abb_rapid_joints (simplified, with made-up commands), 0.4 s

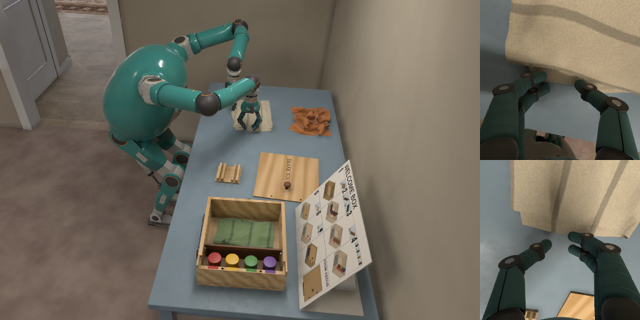R joints 124 64 -85 105 100 -84 49, 513 -137 33, 1 0 -100, 95 32 1, 25, tips 0 -21 145, 12 20 147, -12 20 147. L joints 131 57 -91 123 -79 77 21, 399 70 17, -2 1 -100, 33 -94 -2, 40, tips 0 31 146, 12 -28 146, -12 -23 147. Torso joints 327. Base. Camera 649 -1682 1090, -9 77 -63, 99 14 4
T_ROB_R: MoveAbsJ [124.4,64.1,-84.8,104.8,100.3,-83.6,48.7], v10, fine, tool0;
T_ROB_R: g_MoveTo 24.7;
T_ROB_R: Set_thumb [0.0,-21.4,145.3];
T_ROB_R: Set_index [11.5,20.3,146.6];
T_ROB_R: Set_middle [-11.5,20.5,146.6];
T_ROB_L: MoveAbsJ [131.4,57.3,-90.7,123.4,-78.7,76.6,21.1], v10, fine, tool0;
T_ROB_L: g_MoveTo 39.8;
T_ROB_L: Set_thumb [0.0,31.4,145.6];
T_ROB_L: Set_index [11.5,-28.1,146.4];
T_ROB_L: Set_middle [-11.5,-23.1,146.5];
Set_torso [326.7];
Set_base [0.0,0.0,0.0];

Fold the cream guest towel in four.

T_ROB_R: MoveAbsJ [124.4,64.1,-84.9,104.8,100.3,-83.6,48.7], v10, fine, tool0;
T_ROB_R: g_MoveTo 24.9;
T_ROB_R: Set_thumb [0.0,-21.6,145.2];
T_ROB_R: Set_index [11.5,20.4,146.6];
T_ROB_R: Set_middle [-11.5,20.6,146.6];
T_ROB_L: MoveAbsJ [131.0,58.1,-91.0,124.1,-78.9,76.6,21.0], v20, fine, tool0;
T_ROB_L: g_MoveTo 41.0;
T_ROB_L: Set_thumb [0.0,30.0,144.9];
T_ROB_L: Set_index [11.5,-29.2,146.4];
T_ROB_L: Set_middle [-11.5,-28.9,146.5];
